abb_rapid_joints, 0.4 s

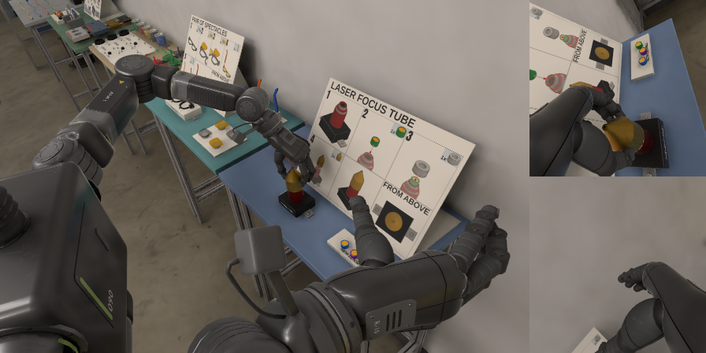R joints 62 62 -22 131 -129 67 -58, 470 -211 472, 59 79 -18, 80 -59 6, 96, tips 15 -12 123, 21 106 124, 4 106 125, -13 107 122, -28 104 102. L joints 101 67 -112 102 103 -41 -19, 478 283 99, -1 0 -100, -69 72 1, 37, tips 16 -20 124, 24 -73 126, 6 -72 125, -10 -41 58, -21 -41 52. Torso joints 326. Base. Camera 297 -415 756, 11 74 -66, 95 -27 -14
T_ROB_R: MoveAbsJ [62.2,61.7,-21.6,130.8,-129.3,66.7,-57.8], vmax, fine, tool0;
T_ROB_R: g_MoveTo 96.0;
T_ROB_R: Set_thumb [14.9,-12.0,123.1];
T_ROB_R: Set_index [21.1,105.6,124.2];
T_ROB_R: Set_middle [3.9,106.3,125.3];
T_ROB_R: Set_ring [-12.5,106.7,121.6];
T_ROB_R: Set_little [-28.2,104.4,102.2];
T_ROB_L: MoveAbsJ [101.4,66.6,-112.4,101.6,103.1,-41.1,-18.6], vmax, fine, tool0;
T_ROB_L: g_MoveTo 37.1;
T_ROB_L: Set_thumb [15.7,-20.2,124.1];
T_ROB_L: Set_index [24.3,-73.0,125.7];
T_ROB_L: Set_middle [6.4,-71.7,124.9];
T_ROB_L: Set_ring [-9.6,-40.8,57.6];
T_ROB_L: Set_little [-21.4,-40.7,52.0];
Set_torso [326.5];
Set_base [0.0,0.0,0.0];

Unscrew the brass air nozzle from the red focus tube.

T_ROB_R: MoveAbsJ [62.2,61.7,-21.5,130.8,-129.2,66.7,-57.8], vmax, fine, tool0;
T_ROB_L: MoveAbsJ [104.1,67.1,-115.5,113.7,64.0,-45.9,43.5], vmax, fine, tool0;
T_ROB_L: g_MoveTo 22.4;
T_ROB_L: Set_thumb [20.7,-45.9,117.0];
T_ROB_L: Set_index [22.2,-56.1,121.6];
T_ROB_L: Set_middle [6.2,-59.5,121.0];
T_ROB_L: Set_ring [-10.5,-42.2,56.2];
T_ROB_L: Set_little [-21.3,-41.4,51.4];
